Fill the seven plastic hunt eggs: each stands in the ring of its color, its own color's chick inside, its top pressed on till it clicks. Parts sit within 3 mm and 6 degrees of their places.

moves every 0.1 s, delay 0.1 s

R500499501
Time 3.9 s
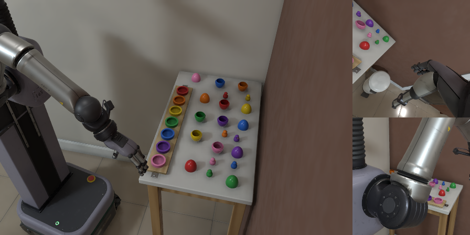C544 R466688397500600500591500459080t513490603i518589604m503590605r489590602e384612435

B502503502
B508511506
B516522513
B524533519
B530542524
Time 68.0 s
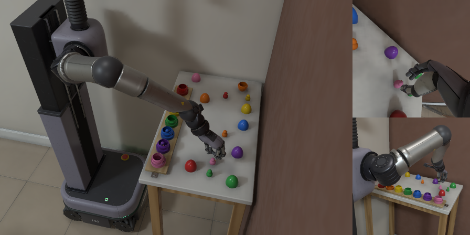C544 R533730439500600500588500453022t512522605i520556606m505557605r492534555e451641441

hold
hold
hold
R499499501
R498499501
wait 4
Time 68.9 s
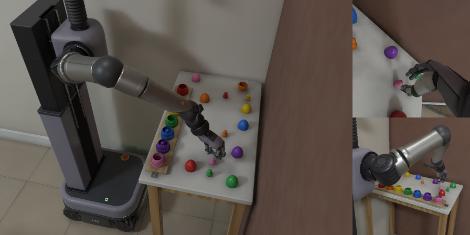C544 R533730439500600500588500453022t512522605i520556606m505557605r492534555e451641441

R499509501
R499519500
R499523500
R500519501t501507500i500495500m500496500
R500511501i500494500m500495500
R500506501t500507500i500494500m500495500
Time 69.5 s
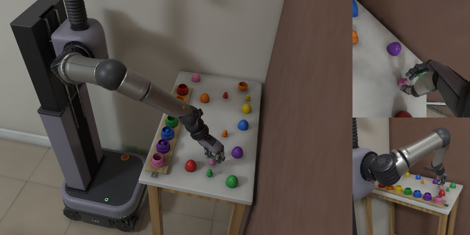C544 R533736438500600500588500453020t512523605i520556606m505556605r492534555e454644441

Rt500506500i500493500m500495500
R499499501t500501499i500498499m500495500
R498488501t500504499i500497499m500499500
R495476501t501509497i499496498m500498498
R484465501500501500500t501514496i499494499m500497498r500500498
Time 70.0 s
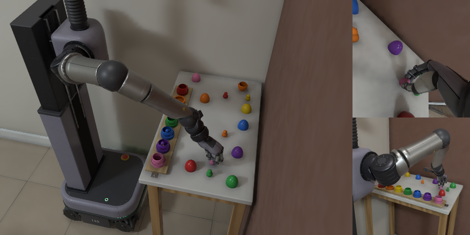C544 R533737438500600500588500453010t512527605i520550606m505550606r492534555e454645441

R470462501499502500500t502514495i499494498m500495497e466472487
R454470500499502499500i498493498r500500497
R443481500499503499500m499494497
R437491500t501511496r500500498
R435496501499503500500
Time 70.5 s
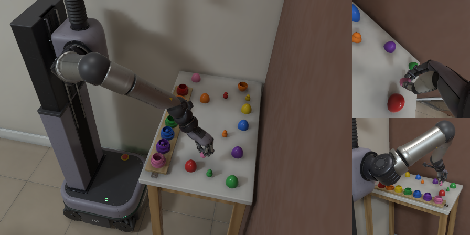C544 R521725438501600499587499451008t513530604i520550606m505551605r492534552e441635436

R434499501499503500500i499492497m500494498r500500498
R435500501499503500500
R439500501499502499500
R446500501499502499500r500501498
R457500502499502500500
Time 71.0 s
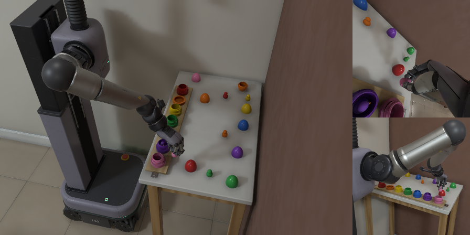C544 R496724437502600497585497448007t512530604i520549606m505551605r492534550e420634428

R467500502499503500500
R480500502
Ri498494498r500501499
hold
R499500501
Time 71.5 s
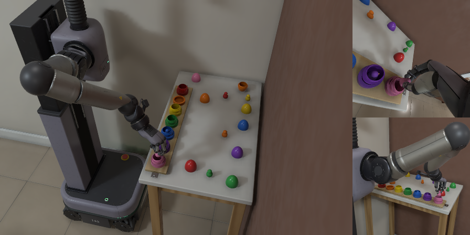C544 R483724438503600496584495445007t512530604i520549606m505551605r492535548e408635426

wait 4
R501500501
hold
R501500500
hold
hold
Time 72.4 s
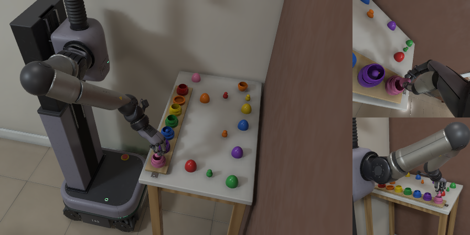C544 R483724438503600496584496445008t512530604i520550606m505551605r491536547e408635426

hold
R499506502
R499513502500500499500
R499516502
R499514501t501509497i499495498m500496498
Rt500503499i500498499m500499499
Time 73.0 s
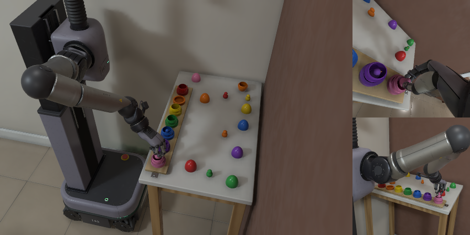C544 R483727438503600496584495445008t512530604i520550606m505551605r491536547e409638424

Rt500499500i500501500m500501500
Rt500498500i500502500m500502500
Rt500497500i499503500m500503500
hold
Ri500502500m500502500
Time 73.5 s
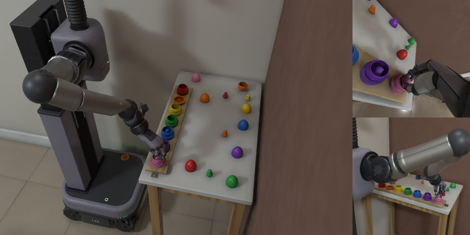C544 R483729438504600496583495445013t512527604i520552606m505553605r491536547e409640423

Rm500500501r500499503
Rm500499500
Rm500499500r500499503
Rr500499503
Rr500499504
